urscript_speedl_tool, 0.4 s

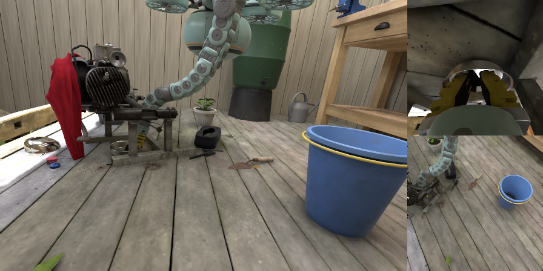R -293 359 955, -29 93 -22, 59 -1 -81, 14. Camera 403, 3 29 96, 100 -9 0

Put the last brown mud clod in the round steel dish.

speedl(in_tool([0.004, 0.001, 0.014, 0.00, 0.00, 0.00]), a=5)
rq_move(235)
